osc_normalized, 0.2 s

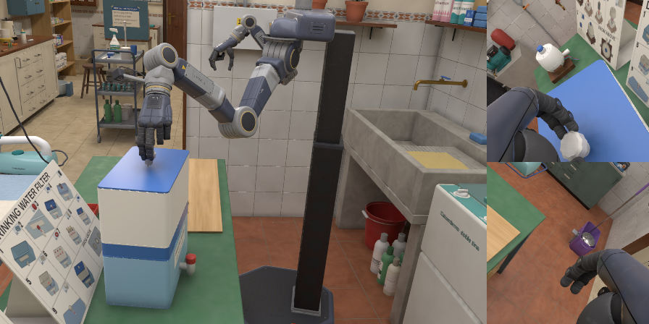R 386 -337 400, 0 0 -100, 94 33 0, 53, tips 15 13 124, 24 81 126, 7 81 125, -10 40 66, -21 39 59. L 345 702 358, 0 0 -100, 20 -98 0, 27, tips 15 -26 124, 24 -68 125, 7 -69 125, -10 -43 56, -22 -42 51. Base. Camera -23 1652 740, 13 -92 -37, -98 -16 6

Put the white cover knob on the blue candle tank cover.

[0.004, 0.005, 0.000, 0.000, 0.000, 0.000, -0.10, 0.000, 0.000, 0.000, 0.000, 0.000, 0.000, 0.000, 0.000, 0.000, 0.000, 0.000, 0.000, 0.000, 0.000, 0.000, 0.004, 0.005, -0.004, 0.000, 0.000, 0.000, 0.75, -0.002, -0.008, -0.007, 0.000, 0.009, -0.004, -0.003, 0.008, -0.007, 0.000, 0.000, 0.000, 0.000, 0.000, 0.000, 0.000, 0.000, 0.000]
